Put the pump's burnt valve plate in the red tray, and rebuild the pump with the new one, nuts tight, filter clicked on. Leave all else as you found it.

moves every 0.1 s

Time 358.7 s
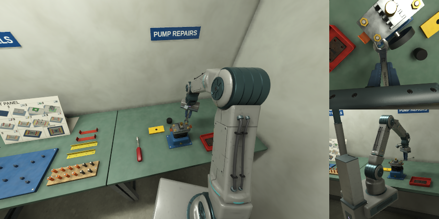C542 R538637386500600500408500539014e543533310 E511543

R501499496
R502499498500501500500
R503500498499502500500
R503500496500504500500
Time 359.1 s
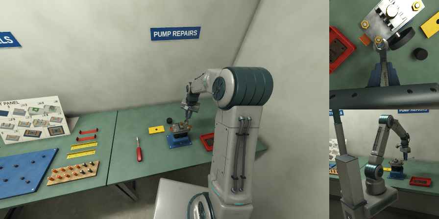C542 R539637385500600500409500540014e544532309 E511543

R502500494500505500500
R501499493500504500500
R500500494
R500500496
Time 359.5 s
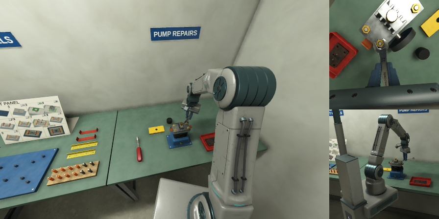C542 R539637382500600500411500545014e543531308 E511543

hold
R500499499
hold
hold
R506499495500515500500
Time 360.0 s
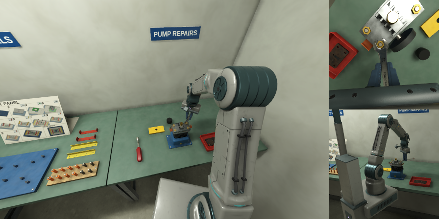C542 R539637382500600501411500546014e543531307 E511543

R511499491500530500500
R513499488500539500500
R512499486499540500500
R510500484499540500500
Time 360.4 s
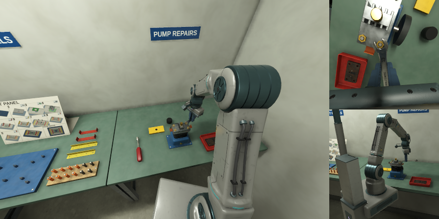C542 R544637378500600501446499584014e542529305 E511543

R509499483499541500500
R506499481500542500500
R504499480500542500500
R501499480499542500500
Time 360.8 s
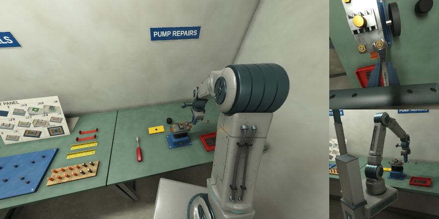C542 R546637371500600502498498600014e540527300 E511543

R499500479498542501500
R496499480499542501500
R493499480499543501500
R491499481499541501500
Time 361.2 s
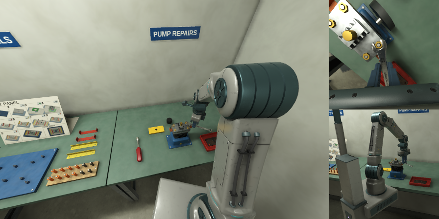C542 R545637365501600502549498587015e537525295 E511543

R490499482498538501500
R488499484498535501500
R487499485498533501500
R487499487498529502500
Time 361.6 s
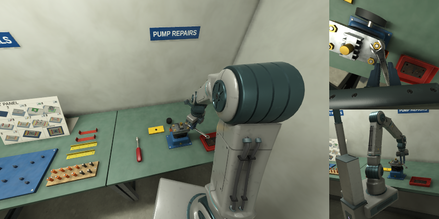C542 R542637361501600502580497560016e535524291 E511543

R486499488498525502500
R488500490498517502500
hold
hold
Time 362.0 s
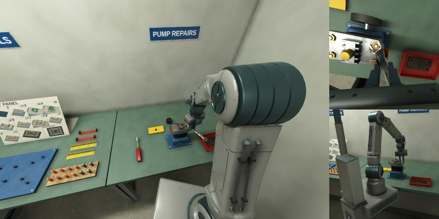C542 R541637360502600502588497547017e534523290 E511543

hold
R495500495498495502500
R498500497497486502500
R500500500498483502500
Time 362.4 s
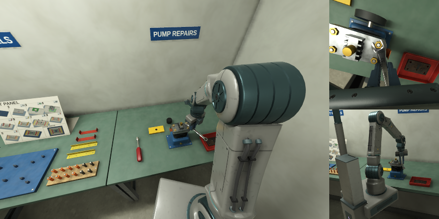C542 R542637361501600501581499559014e535524291 E511543

R502500502498485501500
R504499501499490501500
R505499498
R508498495
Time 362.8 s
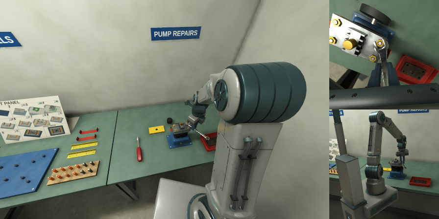C542 R544636361500600500573500568013e536524292 E511543

R509496494500499500500
R507490501500491500500
R505485510500481500500
R505487520500466500500
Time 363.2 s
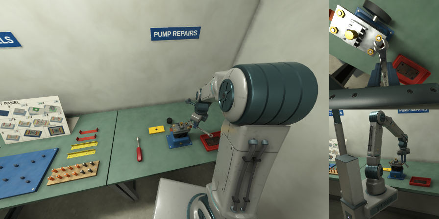C542 R547632362500600501560500580013e538523291 E511543

R506494526500455500500
R507500529499448500500
R506503528499448500500
R505507523500455500500
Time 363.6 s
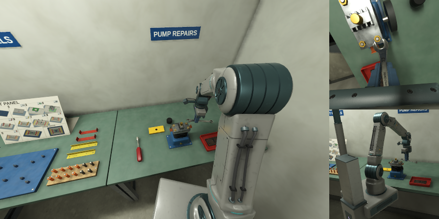C542 R549632373500600500495500600013e540526299 E511543

R504511518501466500500
R502508510501481500500
R501504504500493500500
hold
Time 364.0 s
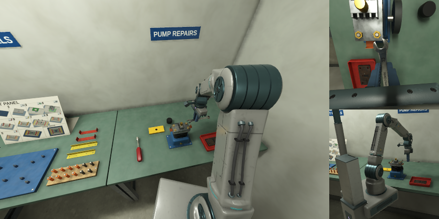C542 R550635377500600500471500596013e541529304 E511543

hold
hold
R499500499
R498502499500501500500
R498504499500502500500
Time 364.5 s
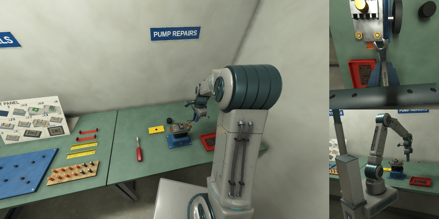C542 R550635377500600500472500596013e541529304 E511543

R497504498
R496502497
R496500497
R498500497
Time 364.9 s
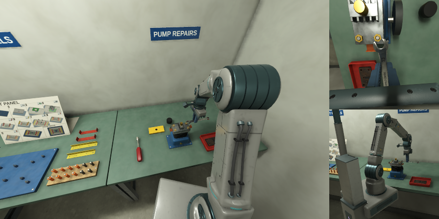C542 R549637376500600500473500596014e541529304 E511543

R498500497
R500500497500502500500
R499499496500504500500
R497499495500505500500
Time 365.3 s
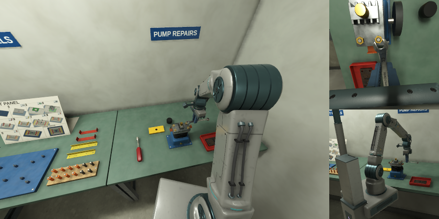C542 R548637375500600500476500597013e541528303 E511543

R495499495500504500500
R495500496
R497500498
hold
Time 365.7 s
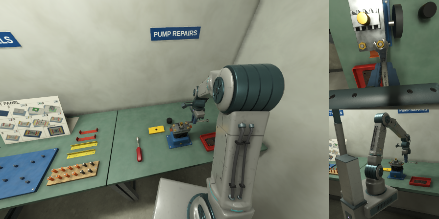C542 R546637374500600500480500598013e540528302 E511543

hold
R500499499500501500500
R500499497500506500500
R500499495500511500500
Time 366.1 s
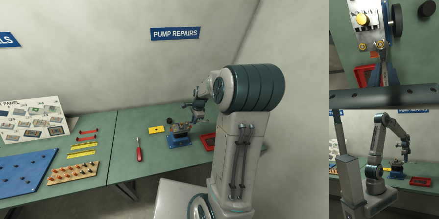C542 R546637373500600501485499599014e540528301 E511543

R501500494500514500500
R501500492499516500500
R501500490499518500500
R501500487498518500500
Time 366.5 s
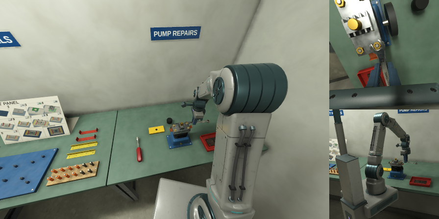C542 R546637372500600503501497600017e539527299 E511543

R501499485498519500500
R501499483497519500500
R500499483497519500500
R499499482497519500500
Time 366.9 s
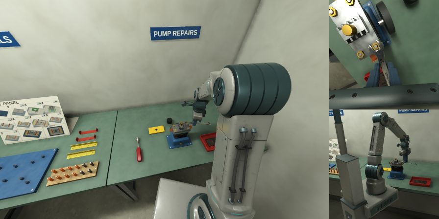C542 R546637370500600503521497598018e538526297 E511543

R499499482497519500500
R498499482496519500500
R497499482496519500500
R497499482496519500500
